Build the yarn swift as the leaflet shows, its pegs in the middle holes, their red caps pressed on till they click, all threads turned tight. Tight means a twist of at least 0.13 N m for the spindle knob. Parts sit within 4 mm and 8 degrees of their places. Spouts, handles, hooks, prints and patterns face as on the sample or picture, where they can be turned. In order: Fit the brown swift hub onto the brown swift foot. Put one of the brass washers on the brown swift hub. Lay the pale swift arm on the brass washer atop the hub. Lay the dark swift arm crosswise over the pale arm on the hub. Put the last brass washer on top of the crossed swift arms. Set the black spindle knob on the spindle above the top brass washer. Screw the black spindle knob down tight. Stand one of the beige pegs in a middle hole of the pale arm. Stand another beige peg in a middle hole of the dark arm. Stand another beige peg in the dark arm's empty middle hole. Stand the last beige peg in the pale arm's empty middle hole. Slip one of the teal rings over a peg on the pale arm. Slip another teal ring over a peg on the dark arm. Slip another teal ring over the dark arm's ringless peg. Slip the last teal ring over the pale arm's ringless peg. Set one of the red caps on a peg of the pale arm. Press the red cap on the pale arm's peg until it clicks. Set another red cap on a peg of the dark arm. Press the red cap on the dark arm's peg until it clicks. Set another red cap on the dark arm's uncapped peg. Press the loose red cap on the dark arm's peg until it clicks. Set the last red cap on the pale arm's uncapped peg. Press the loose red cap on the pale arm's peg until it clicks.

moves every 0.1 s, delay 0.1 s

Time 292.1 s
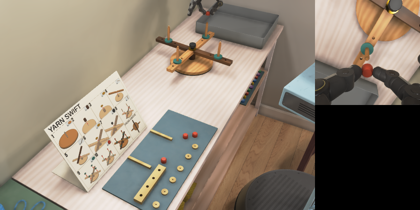C541 R568691661501600500401501512017t500478675i530595676m500519677r470594676e624566577

R501505500
R501511500
R501518500
R501521500501500500500
R501518500
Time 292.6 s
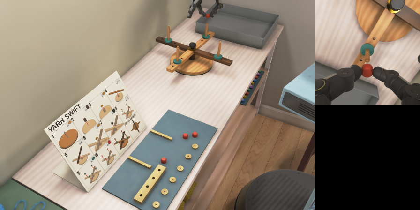C541 R568695661501600500401501512017t500478675i530595676m500519677r470594676e623568578

R500513499
R500509499
R500507499
R500504498
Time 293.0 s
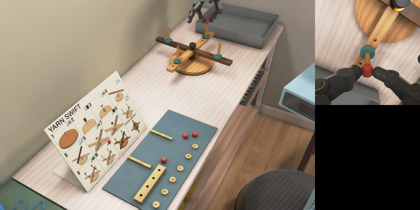C541 R568702661501600501401501512017t500478675i530595676m500519677r470594676e622570579

R499502498
R499500498
hold
hold
